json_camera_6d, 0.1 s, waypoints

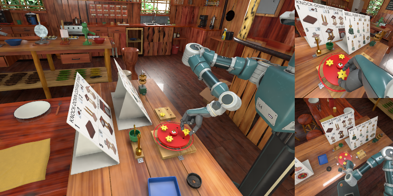R 182 149 712, -33 92 22, -72 -40 56, 15, tips 15 27 124, 15 68 125, 7 45 63, -10 42 56, -22 41 51. Base. Camera 593, 4 -85 -52
{"arm": {"position": [0.182, 0.149, 0.712], "rotation": [-0.603, -0.025, -0.797, -0.724, -0.402, 0.560], "gripper": 0.015, "thumb": [0.015, 0.027, 0.124], "index": [0.015, 0.068, 0.125], "middle": [0.007, 0.045, 0.063], "ring": [-0.010, 0.042, 0.056], "little": [-0.022, 0.041, 0.051]}, "base": [0.000, 0.000, 0.000]}

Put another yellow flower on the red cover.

{"arm": {"position": [0.178, 0.152, 0.710], "rotation": [-0.603, -0.028, -0.797, -0.721, -0.409, 0.560], "gripper": 0.001, "thumb": [0.016, 0.037, 0.122], "index": [0.017, 0.059, 0.122], "middle": [0.007, 0.045, 0.063], "ring": [-0.010, 0.042, 0.056], "little": [-0.021, 0.040, 0.052]}, "base": [0.000, 0.000, 0.001]}
